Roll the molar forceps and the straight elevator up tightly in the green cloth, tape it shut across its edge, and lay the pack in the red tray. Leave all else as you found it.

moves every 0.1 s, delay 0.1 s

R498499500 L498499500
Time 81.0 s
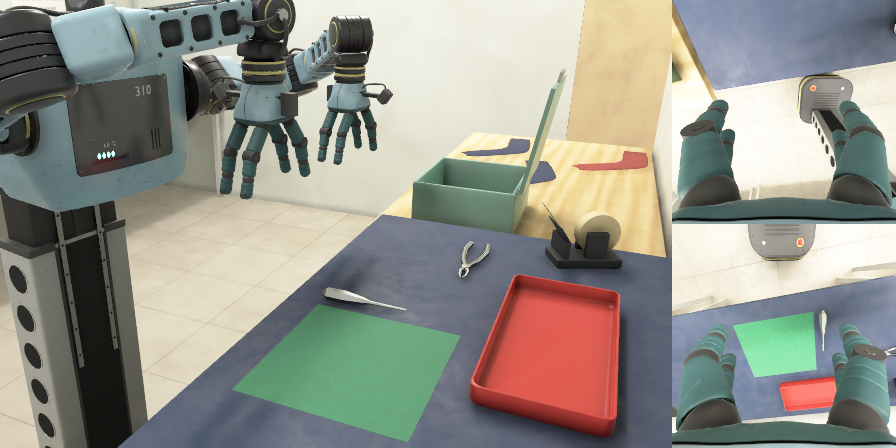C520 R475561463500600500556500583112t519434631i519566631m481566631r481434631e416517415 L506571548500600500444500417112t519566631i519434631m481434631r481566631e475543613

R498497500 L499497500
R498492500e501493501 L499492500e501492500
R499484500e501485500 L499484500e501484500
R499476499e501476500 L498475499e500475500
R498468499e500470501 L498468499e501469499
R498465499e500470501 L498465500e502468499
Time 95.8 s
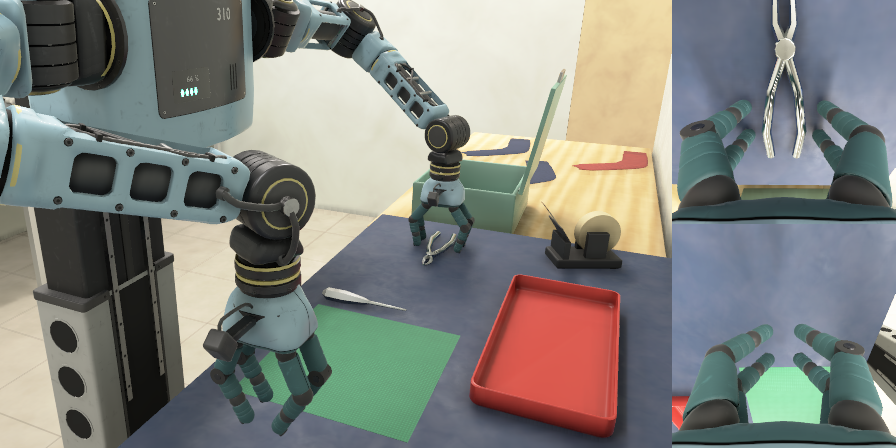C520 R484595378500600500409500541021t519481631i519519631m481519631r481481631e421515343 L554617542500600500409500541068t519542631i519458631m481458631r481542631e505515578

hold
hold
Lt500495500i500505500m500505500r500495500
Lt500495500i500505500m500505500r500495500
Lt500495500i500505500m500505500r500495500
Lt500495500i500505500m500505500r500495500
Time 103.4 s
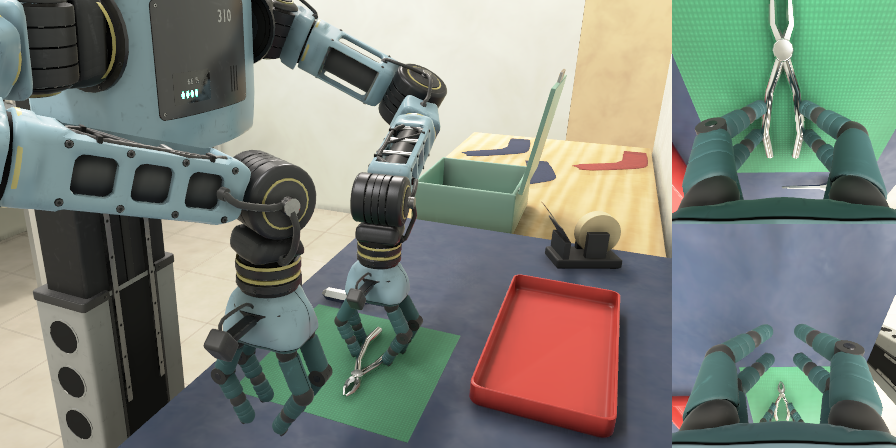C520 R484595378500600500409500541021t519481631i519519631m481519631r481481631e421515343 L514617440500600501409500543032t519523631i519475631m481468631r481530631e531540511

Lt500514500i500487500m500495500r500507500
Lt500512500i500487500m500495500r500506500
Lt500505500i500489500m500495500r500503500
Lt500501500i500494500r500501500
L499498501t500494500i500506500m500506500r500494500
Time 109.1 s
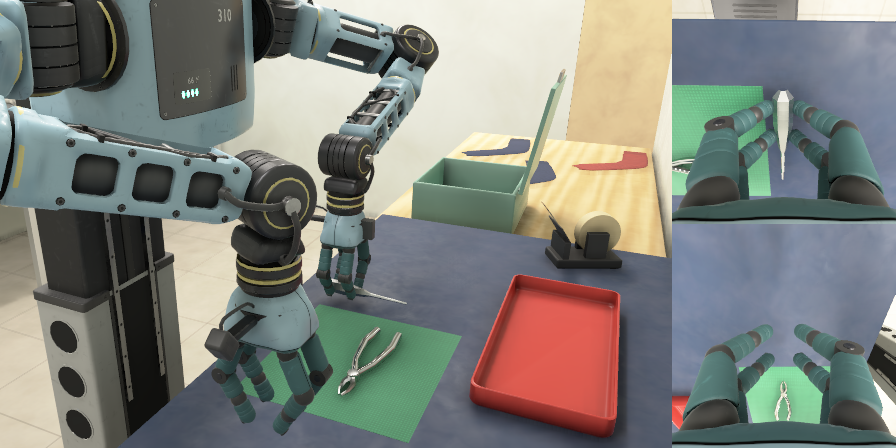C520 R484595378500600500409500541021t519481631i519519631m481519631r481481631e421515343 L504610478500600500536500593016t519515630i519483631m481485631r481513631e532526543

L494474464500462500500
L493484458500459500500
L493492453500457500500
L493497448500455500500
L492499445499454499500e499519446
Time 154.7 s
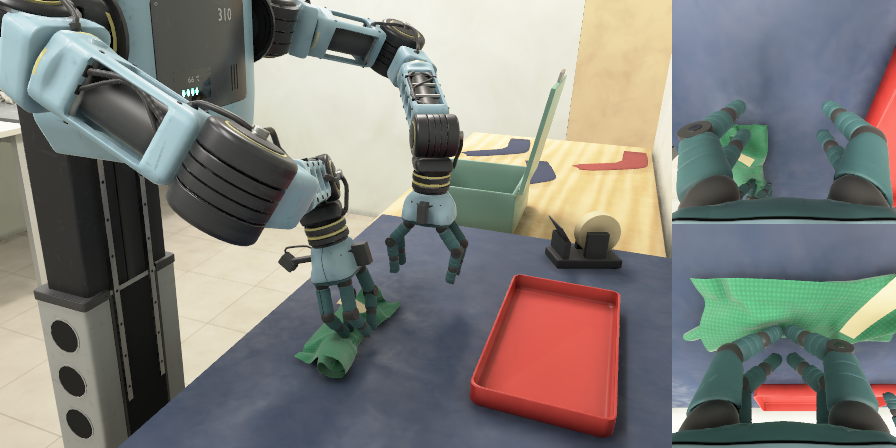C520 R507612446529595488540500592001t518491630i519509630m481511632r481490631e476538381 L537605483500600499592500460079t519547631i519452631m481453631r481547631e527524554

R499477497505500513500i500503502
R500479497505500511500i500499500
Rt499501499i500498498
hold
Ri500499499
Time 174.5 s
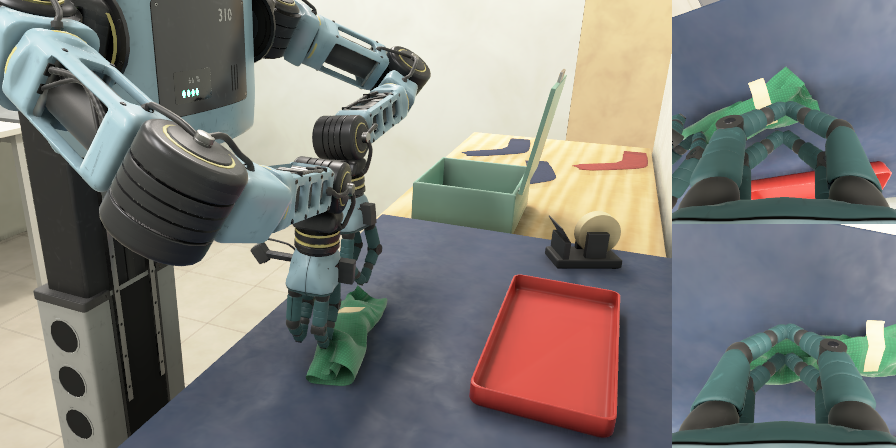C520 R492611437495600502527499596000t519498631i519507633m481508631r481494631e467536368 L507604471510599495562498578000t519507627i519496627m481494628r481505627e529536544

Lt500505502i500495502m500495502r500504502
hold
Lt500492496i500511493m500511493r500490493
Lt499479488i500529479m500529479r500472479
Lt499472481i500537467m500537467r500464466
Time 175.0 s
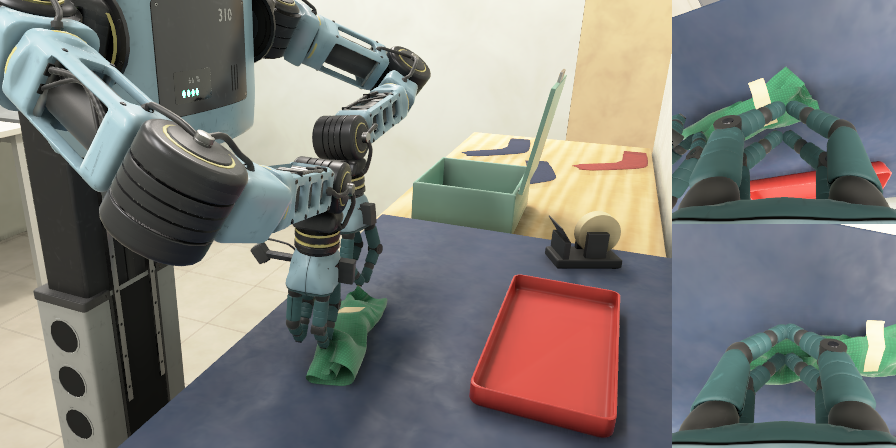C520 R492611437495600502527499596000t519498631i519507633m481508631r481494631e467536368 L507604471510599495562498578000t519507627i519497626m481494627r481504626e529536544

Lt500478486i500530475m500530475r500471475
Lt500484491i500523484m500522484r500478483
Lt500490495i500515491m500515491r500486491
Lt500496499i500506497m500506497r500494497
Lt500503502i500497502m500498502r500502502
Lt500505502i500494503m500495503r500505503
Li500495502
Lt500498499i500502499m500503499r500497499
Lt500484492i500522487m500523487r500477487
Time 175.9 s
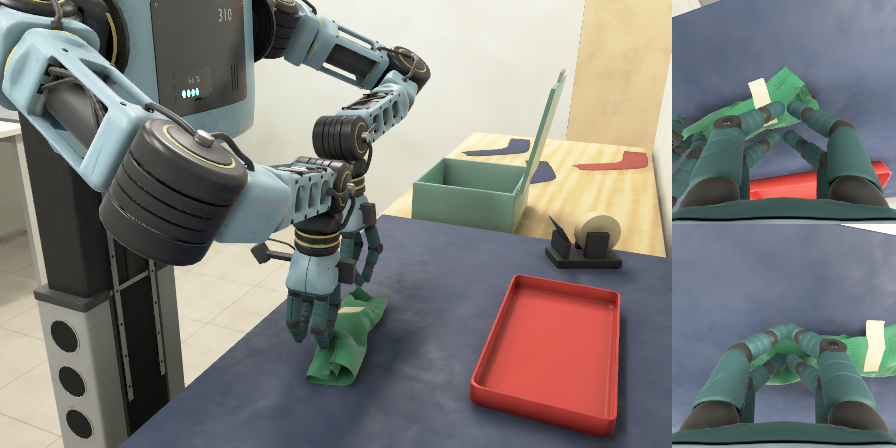C520 R492611437495600502527499596000t519498631i519507633m481508631r481494631e467536368 L507604471510599495562498578004t519512629i519492629m481490629r481508629e529536544

Lt500473483i500536471m500537471r500464471
Lt500474482i500535468m500536468r500464467
Lt500480487i500528476m500530476r500470475
Lt500486492i500521485m500523484r500478484
Lt500492496i500513492m500515491r500486491
Lt500498499i500504497m500506496r500494496
L498500499501498501500t500514503i500486504m500486503r500513503
L494503496501492503500t500512503i500488503m500489502r500510502
L489506494502485505500t500507501i500494501m500493501r500507501e502507487
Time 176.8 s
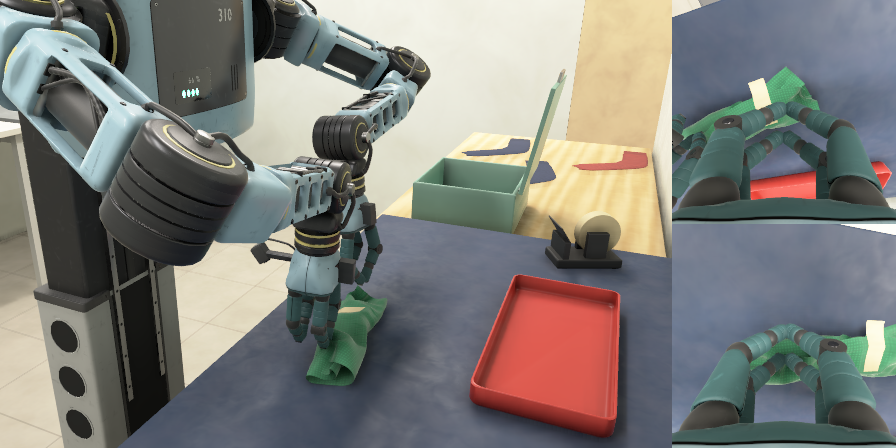C520 R492611437495600502527499596000t519498631i519507633m481508631r481494631e467536368 L507604471509599496562498579006t519513629i519492628m481489628r481509628e529536543

L485508492503481507500t500487493i500518489m500518489r500482489
L484509492503479508500t500473485i500536474m500536475r500465474
L485509492503478509500t500472483i500536470m500537470r500464470
L486510492502479508500t500483490i500524482m500527480r500474480
L489514494502485506500t500488495i500516490m500519488r500481488
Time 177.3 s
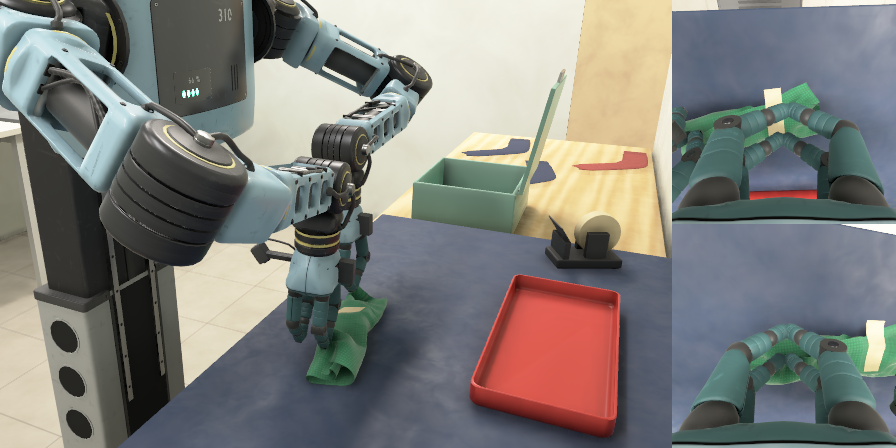C520 R492611437495600502527499596000t519498631i519507633m481508631r481494631e467536368 L502607468500600501539499592000t519508625i519499623m481494624r481504624e528541538

L492516496t500494498i500508495m500511494r500489494
L495517498t500501501i500500501m500502499r500497499
R498500500500499500500 L497514499500499500500t500507503i500491504m500493503r500506503
R496500497500498500500e500496497 L499509500t500509504i500488506m500490505r500510505
R494501494500496500500t500530477i500455459m500457463r500541463 Lt500505502i500492503m500493503r500507503
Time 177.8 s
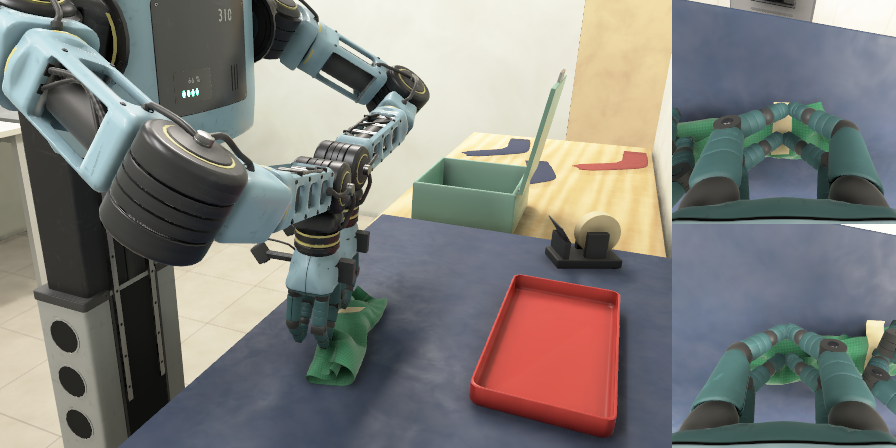C520 R492611437495600502527499596000t519498631i519507633m481508631r481494631e467536368 L499613467496600502529499596002t519513628i519494626m481491626r481507626e527544536

R494501492500496500500t500519486i500467475m500469478r500530478 Lt500488495i500515492m500516492r500485492
R494501493500496500500t500499497i500491493m500492495r500506495 Lt500475485i500533475m500533476r500468476
R496501495t500488500i500507498m500506500r500491500 Lt500473483i500536470m500536471r500465470
R497500498t500489501i500509500m500509501r500490501 Lt500479487i500529476m500531475r500469474
Rm500510501r500490501 Li500528478m500532476r500469475
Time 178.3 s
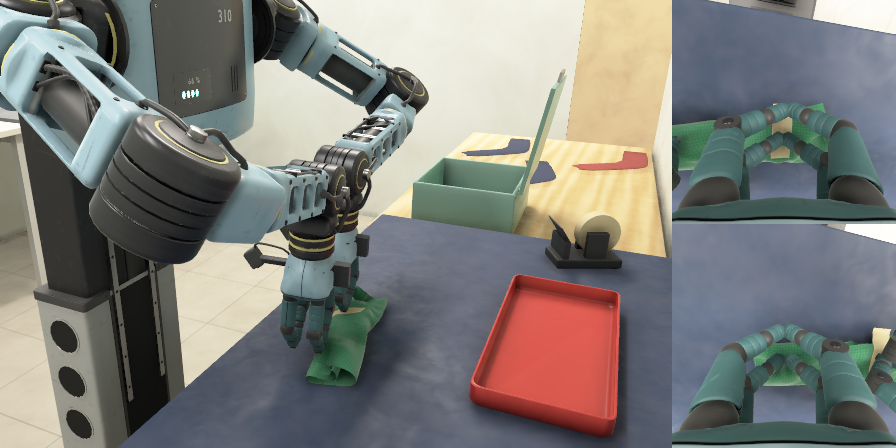C520 R490611435495600502522499598001t519491630i519508630m481509630r481491630e465535366 L499614467496600502529499596000t519508626i519499623m481494625r481504625e527545536

R498499500m500505501r500495501 Lt500478487i500528478r500468475
R498499501i500502500m500501500r500499500 Li500529477m500532475
R497496500 L498498501m500533474r500467474
R495489499 L497493504t500477486r500467473
R493482493500501499500 L495490509i500529476
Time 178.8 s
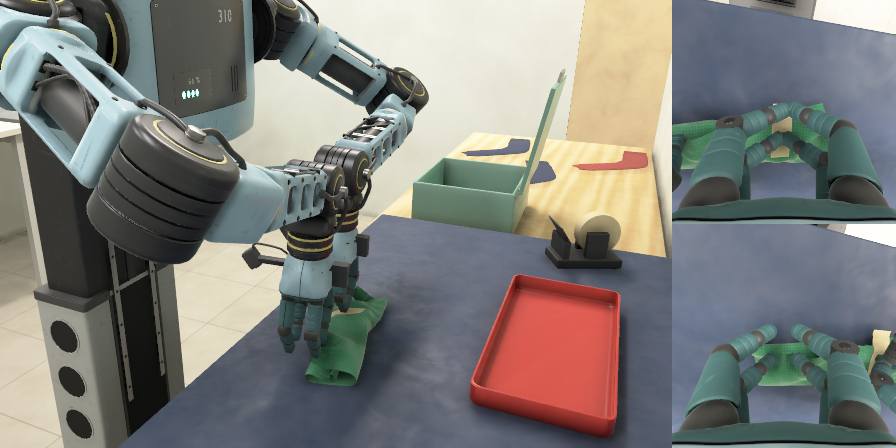C520 R489610435495600502522499598013t519485631i519515631m481516631r481484631e465534365 L499614467496600502529499596000t519508627i519499624m481494626r481504626e527544537

R492480478499504499500 L492493515t500476486m500534473
R491481462499508498500 L490499518r500467472
R491484445498511498500 L492506515i500530476m500535473r500466472
R491485437498513497500 L495511509t500480488i500526480m500530477r500470477
R492488440498512497500 L497513503t500485492i500519487m500523484r500477484
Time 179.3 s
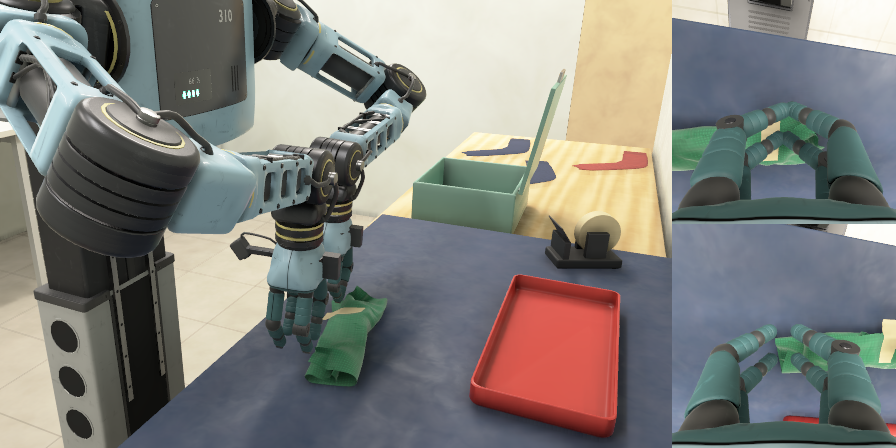C520 R487603422498600501530499595013t519485631i519515631m481515631r481485631e453528354 L497613473496600502529499596000t519508627i519499625m481495627r481504627e526544541

R494490452499510498500 L498513501t500491496i500512493m500515491r500485490
R496494470499506499500 Lt500498499i500503498m500506496r500493496
L499501501t499500500i500499500m500503498r500497498
L500488501t500511503i500487505m500491503r500510503
L501479499499502500500t500528504i500467506m500470505r500531505
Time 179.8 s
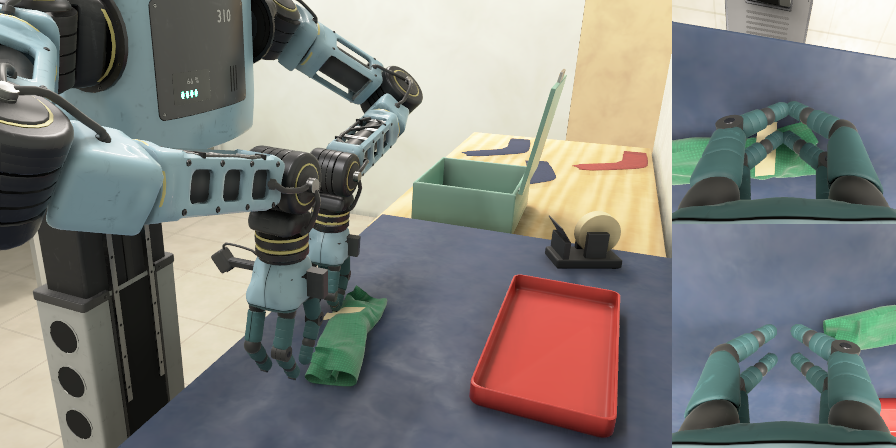C520 R485600407500600501540499592013t519485631i519515631m481515631r481485631e441524348 L496616473496600502529499596000t518510628i519497626m481493627r481505627e525544541

L502476496500508500500t500536503i500457505m500460504r500541504
L504480492500514500500i500465501m500467501r500534501
L506485488500522499500t500514499i500480499e511489484
L507489485499526499500
L508491484499529499500
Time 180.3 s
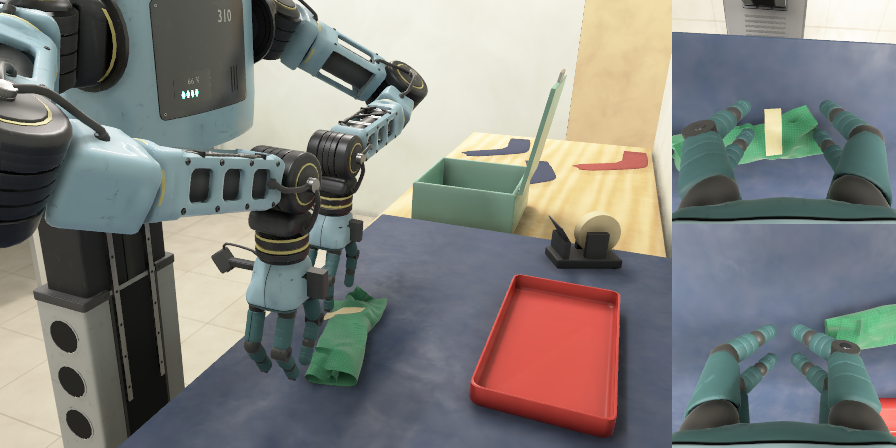C520 R485600407500600500540500592013t519485631i519515631m481515631r481485631e442524348 L498608470496600502544499590077t518547632i519454631m481454631r481546631e529541538

L508491483499530499500t500500499i500499500m500499500r500501500
L509492484499531499500t500499500
L508493483499531499500
L507494483499531499500m500501500
L506495482499531500500
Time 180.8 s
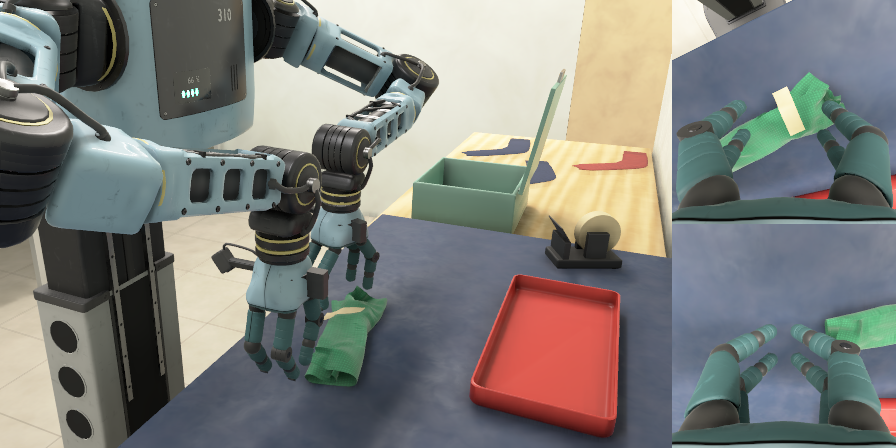C520 R485600407500600500540500592013t519485631i519515631m481515631r481485631e442524348 L501605463499600502577500563078t518547631i519453631m481452631r481548631e532538531

L504497481499531500500
L503498481499530500500
L501500481499530500500
L499500480498530500500
L499501480498530500500
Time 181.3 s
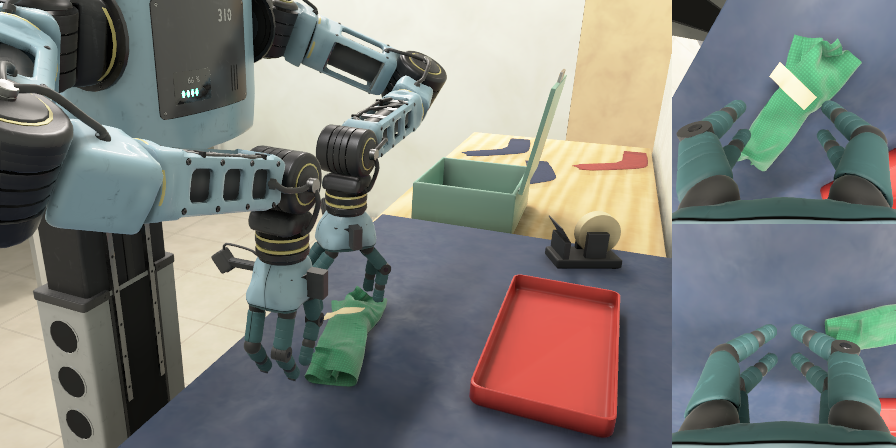C520 R485600407500600500540500592013t519485631i519515631m481515631r481485631e442524348 L503604456499600502597500526078t518547631i519453631m481453631r481548631e534536523

L499502480498531500500
L499502480498530499500
L499502482499527499500
L498501488499519500500
hold
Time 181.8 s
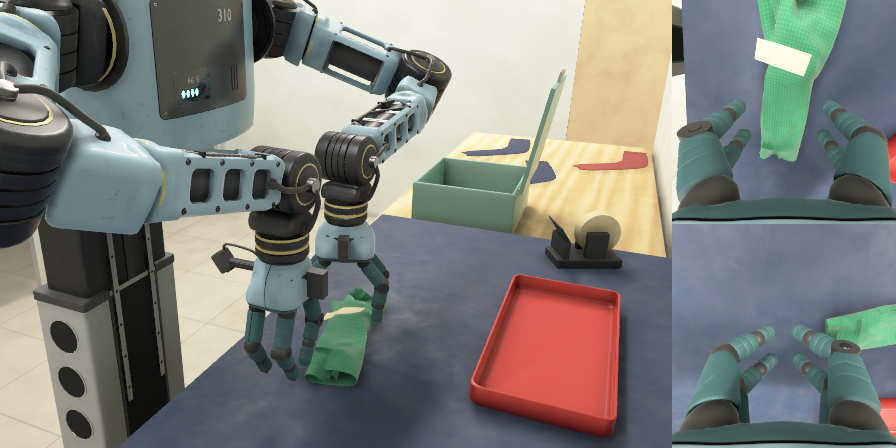C520 R485600407500600500540500592013t519485631i519515631m481515631r481485631e442524348 L503605447500600500599500485078t518547631i519453631m481453631r481548631e534535515

hold
hold
L500499501
hold
hold
hold
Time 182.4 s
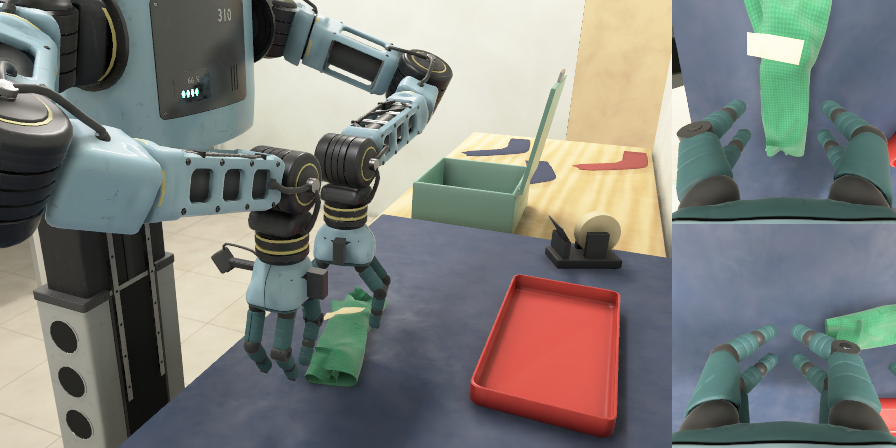C520 R485600407500600500540500592013t519485631i519515631m481515631r481485631e442524348 L503605446499600500598501479078t518547631i519453631m481453631r481548631e534535515

R500499502 L500499502
hold
hold
L500500501
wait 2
L499509501500501500500
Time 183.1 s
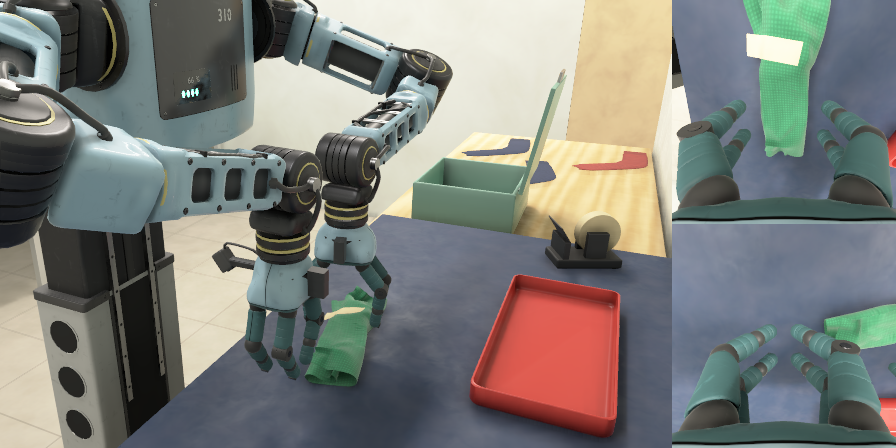C520 R485600407500600500540500592013t519485631i519515631m481515631r481485631e442524348 L503605447499600500598500479078t518547631i519453631m481453631r481548631e534534515

R499500501 L498517501500502500500
L498523501
L498524501500502500500
L499522501
L499520501
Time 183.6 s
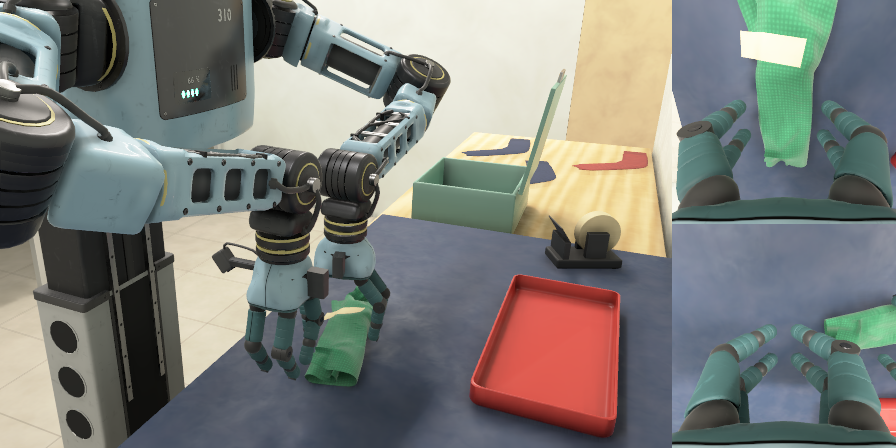C520 R485600407500600500540500592013t519485631i519515631m481515631r481485631e442524348 L503612446499600500597501477078t518547631i519453631m481453631r481548631e533538514

L499514501
hold
hold
hold
hold
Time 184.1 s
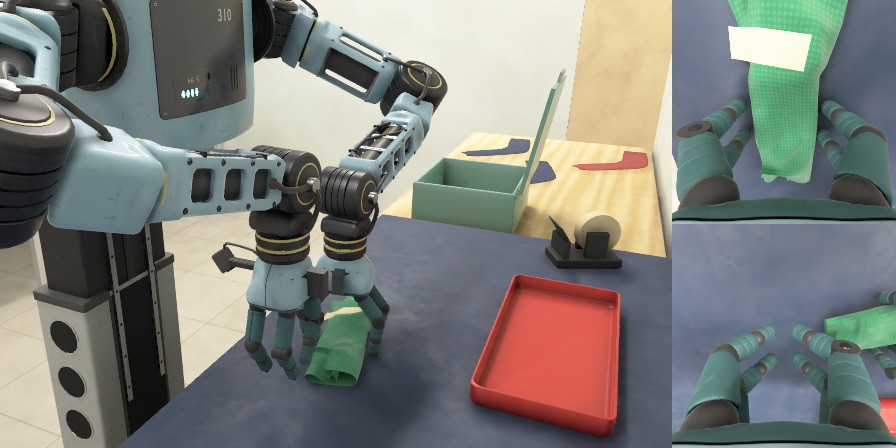C520 R485600407500600500540500592013t519485631i519515631m481515631r481485631e442524348 L503617446500600500597500477078t519547631i519453631m481453631r481548631e532539514

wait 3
Lt500500499
hold
L499500501
Lr500499500
Lt500500501
Lt500493501i500505500m500505500r500495500
Lt500494501
Lt500495500m500505500r500495500
Lt500495500i500505500m500505500r500495500
Li500505500m500505500r500495500
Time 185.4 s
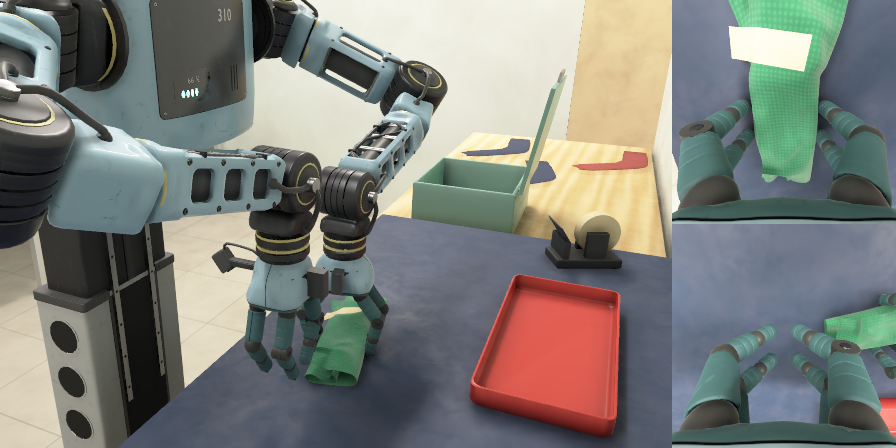C520 R485600407500600500540500592013t519485631i519515631m481515631r481485631e442524348 L503617447500600500597500477068t519542631i519457631m481458631r481542631e532539514

Lt500495500i500505500m500505500r500495500
Lt500495500i500505500m500505500r500495500
Lt500495500i500505500m500505500r500495500
Lt500495500i500505500m500505500r500495500
Lt500495500i500505500m500505500r500495500
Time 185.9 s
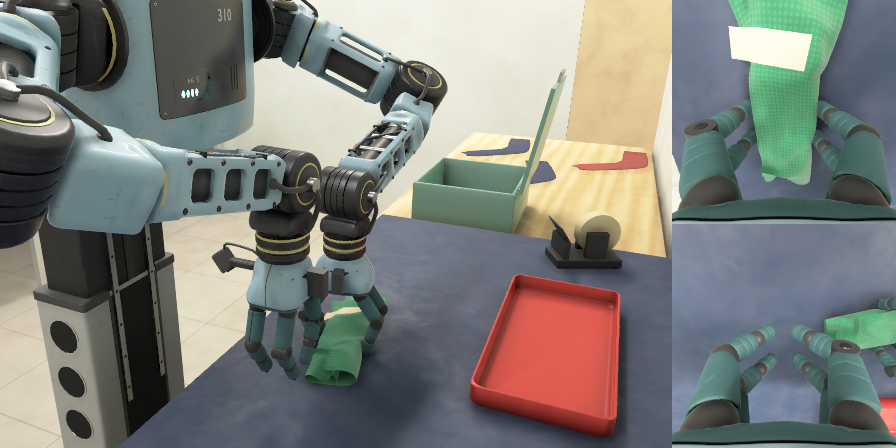C520 R485600407500600500540500592013t519485631i519515631m481515631r481485631e442524348 L503617447500600500597500477056t519536631i519464631m481465631r481536631e532539514

L499501501t500495500i500505500m500505500r500495500
Lt500495500i500505500m500505500r500495500
Lt500495500i500505500m500505500r500495500
Lt500495500i500505500m500505500r500495500
Lt500495500i500505500m500505500r500495500
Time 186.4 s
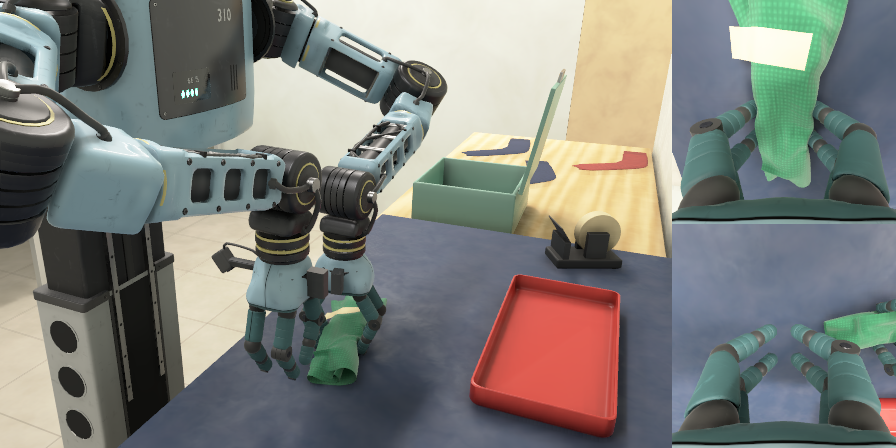C520 R485600407500600500540500592013t519485631i519515631m481515631r481485631e442524348 L503617447500600500597500477046t519532631i519470631m481470631r481531631e532539514

Li500505500m500506500r500495500
Lt500495500i500506500r500495500
Lt500499500r500495500
Lm500506499r500494499
Li500506499
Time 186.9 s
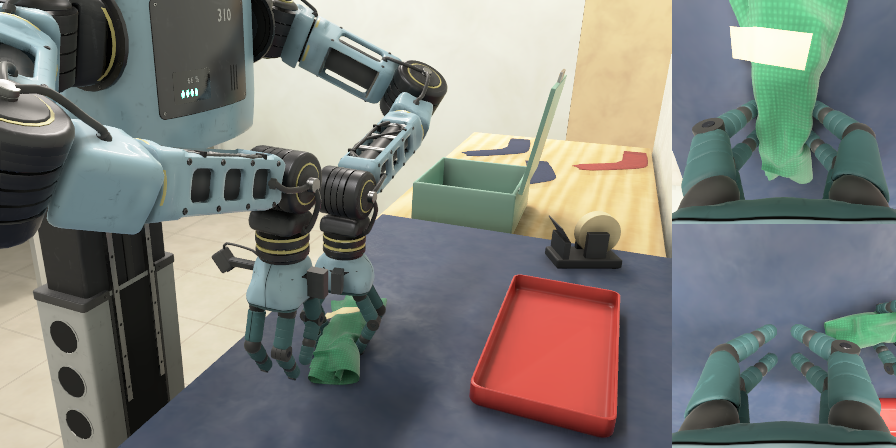C520 R485600407500600500540500592013t519485631i519515631m481515631r481485631e442524348 L502616447500600500597500477046t519532632i519470632m481470632r481529632e532539514

Li500507499m500507499
Lm500502499r500499499
Lt500495499i500508498m500507498r500493498
Lt500487497i500520494m500520494r500480495
Lt500478494i500532488m500531489r500469489
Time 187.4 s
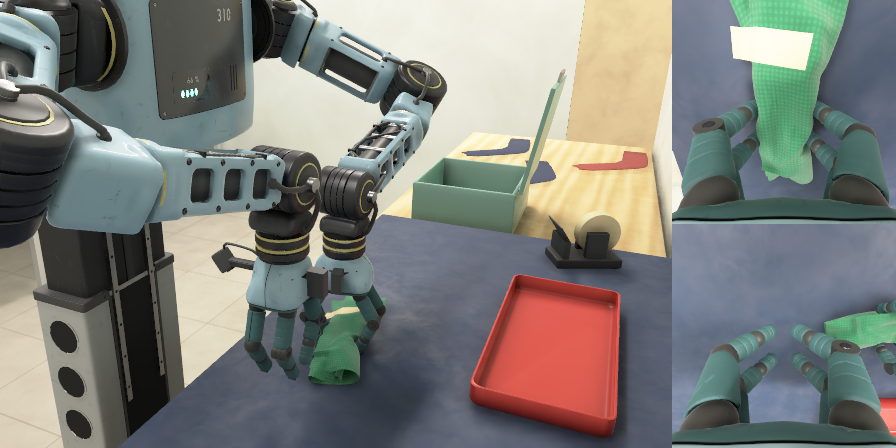C520 R485600407500600500540500592013t519485631i519515631m481515631r481485631e442524348 L503617447500600500597500477045t518532631i519471631m481472631r481528631e532539514

Lt500476493i500535486m500534486r500466486
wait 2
L499500501
L497498501e502496498
L495495502
L492495502
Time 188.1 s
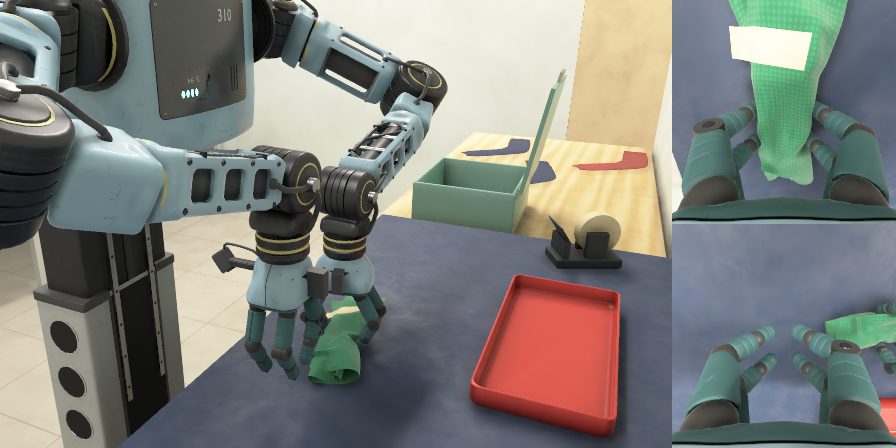C520 R485600407500600500540500592013t519485631i519515631m481515631r481485631e442524348 L502617447499600500597500477042t518531631i519472631m481472631r481527631e532539513

L490495503m500534486
L487498504
L486498504
L486499504
L487499504
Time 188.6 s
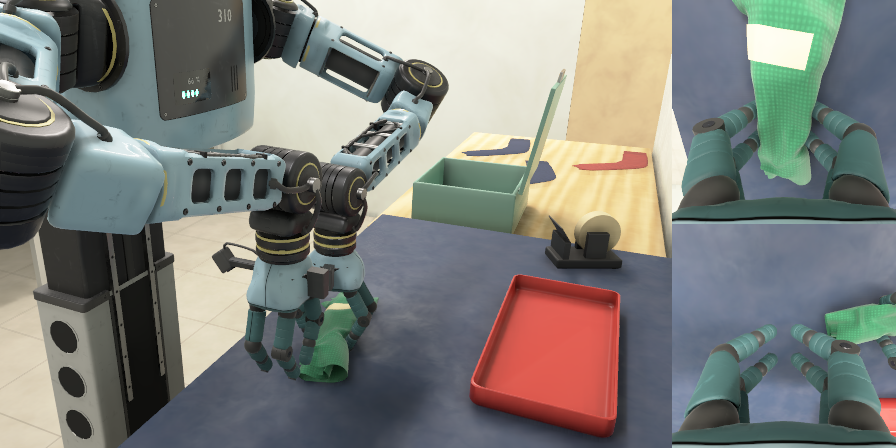C520 R485600407500600500540500592013t519485631i519515631m481515631r481485631e442524348 L498615448499600500597501477042t518531631i519472631m481472631r481527631e532539513

L487500504
L487500504
hold
L494499502
hold
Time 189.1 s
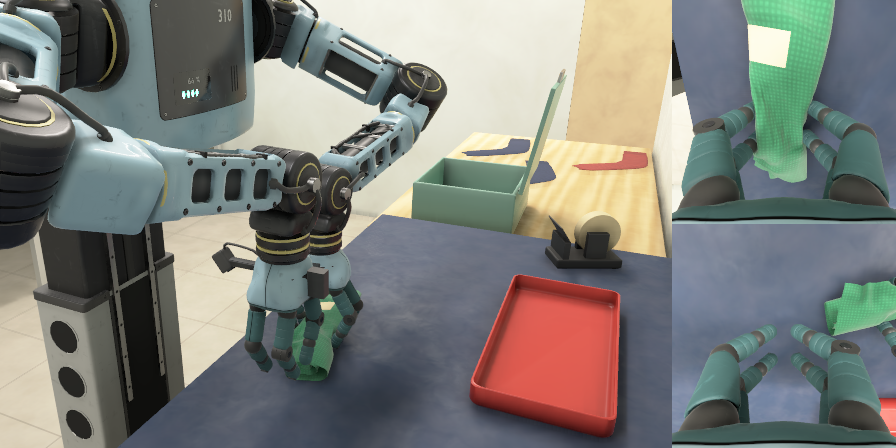C520 R485600407500600500540500592013t519485631i519515631m481515631r481485631e442524348 L494616449500600500597500477042t518531631i519472631m481472631r481527631e531540512

hold
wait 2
L496500501
L493500502
L490500503
L489500503
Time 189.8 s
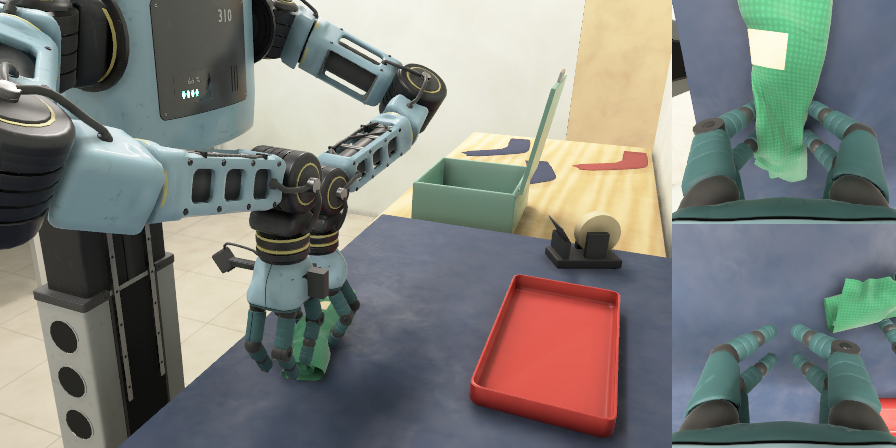C520 R485600407500600500540500592013t519485631i519515631m481515631r481485631e442524348 L492616449499600500597501477042t518531631i519473631m481472631r481527631e531541512

L491502503498500500500r500468487
L493503503497500500500
L496503502
hold
Lt500480494i500526488m500529487r500471487
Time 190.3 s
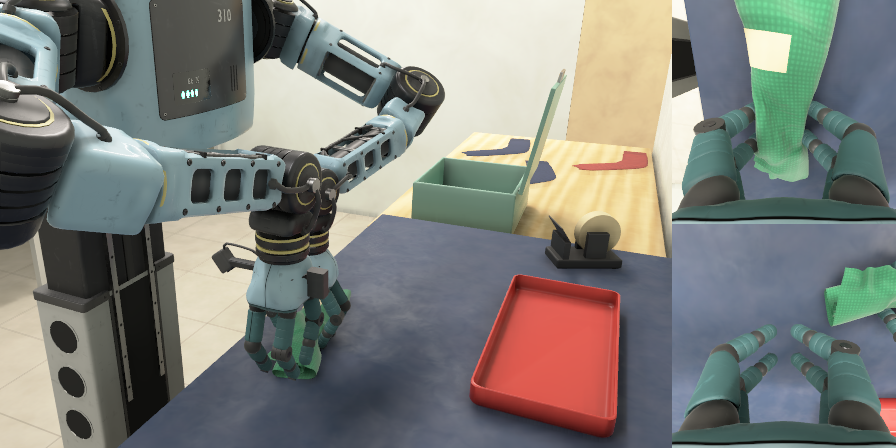C520 R485600407500600500540500592013t519485631i519515631m481515631r481485631e442524348 L490617450500600498597500477011t518517628i519490626m481490626r481510626e531542512

L499500501t500488497i500514495m500519492r500481492
hold
Lt500488496i500514494m500520491r500480491
Lt500486494i500516491m500522488r500479488
Li500517491m500523488r500478488
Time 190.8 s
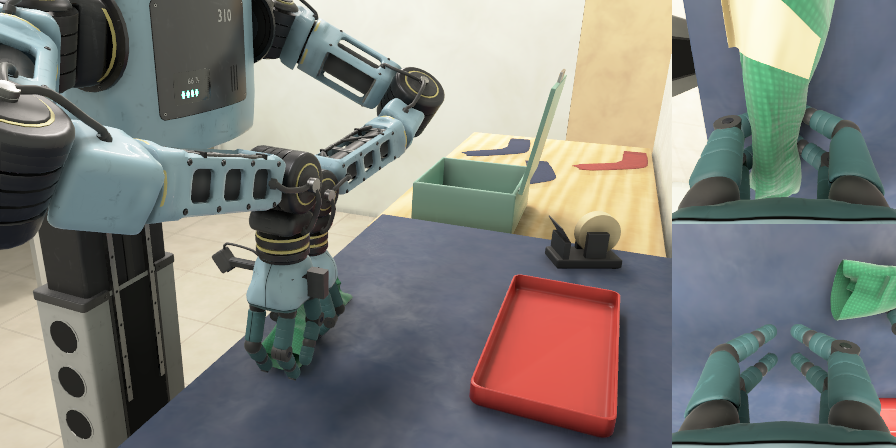C520 R485600407500600500540500592013t519485631i519515631m481515631r481485631e442524348 L489617450499600497597500477000t518512628i519497625m481492628r481507628e531542513

Lt500485494m500523487r500477487
hold
Li500517490r500476486
Lt500484493i500518490m500524486
L500498501
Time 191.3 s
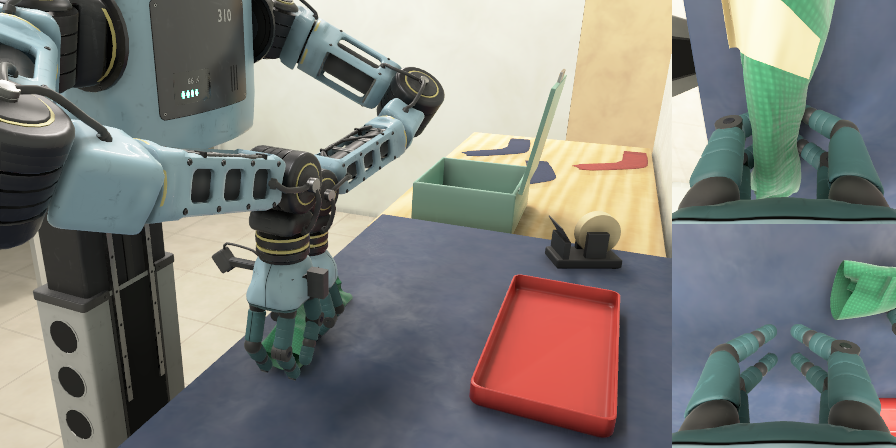C520 R485600407500600500540500592013t519485631i519515631m481515631r481485631e442524348 L489617450499600497597500477000t518512629i519497626m481493628r481508628e531542512

L500492501501500500500
L500484500502500500500i500519489r500475486
L502476499t500483492
L505470499r500475485
L508466499m500525485
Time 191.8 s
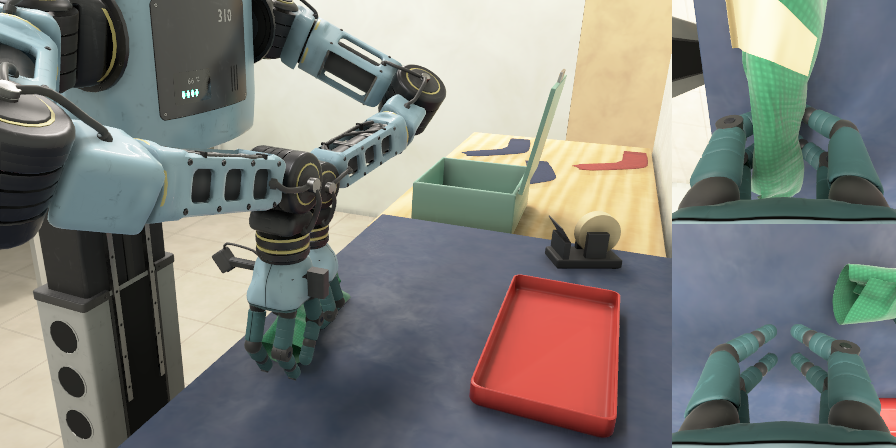C520 R485600407500600500540500592013t519485631i519515631m481515631r481485631e442524348 L490612449500600499597500477000t518512629i519497626m481492629r481507629e532539512

L513465499
L525467499501501500500
L539472498501502500500
L553481497501504500500
L562489496500505500500
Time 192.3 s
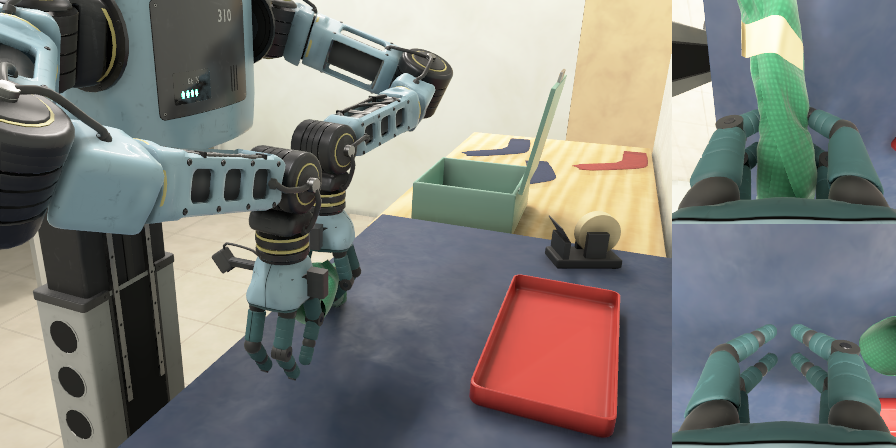C520 R485600407500600500540500592013t519485631i519515631m481515631r481485631e442524348 L499599448499600499597500476000t518512629i519497626m481492629r481507629e535532516

L567496496500505500500
L569498497500505499500
L570499497500504499500
L570499497500504499500
L570500497500504499500e502492498
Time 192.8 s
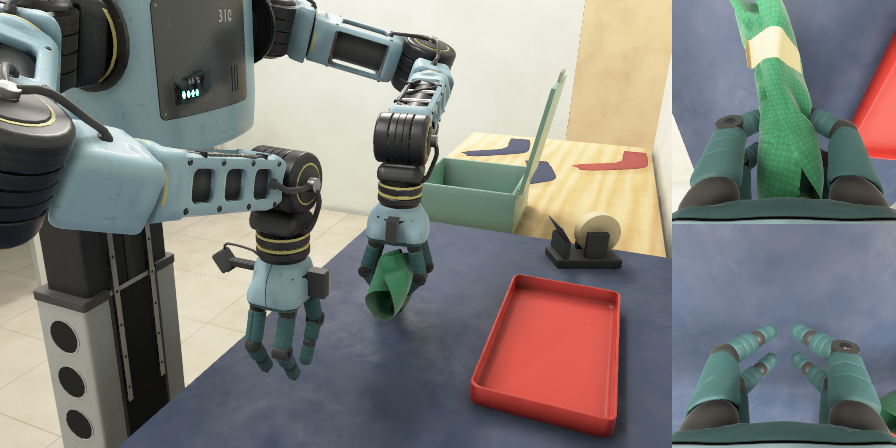C520 R485600407500600500540500592013t519485631i519515631m481515631r481485631e442524348 L526598447499600500595501469000t518512629i519497626m481492629r481507629e536527521

L570500497499505499500e502493493
L570499496499505499500e501495488
L569499496500505499500t500501501i500495503m500500501r500500501e500497482
L569499496500505499500t500493497i500506498m500511495r500489495e499498476
L567500497500504499500t500485494i500517491m500522488r500478488
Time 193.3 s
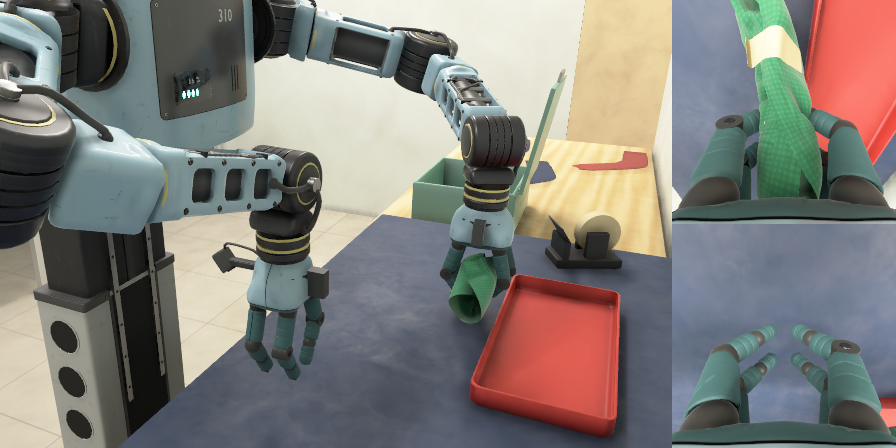C520 R485600407500600500540500592013t519485631i519515631m481515631r481485631e442524348 L555598445498600500593502463000t518512630i519496627m481492629r481508629e537526516

L561499497500504498500t500501502i500495504m500496502r500504502
L551499498500503498500t500496499i500504499m500508497r500492497
L532499499t500488494i500516491m500520490r500480490
L516499499t500481490i500526483m500528483r500471483
hold
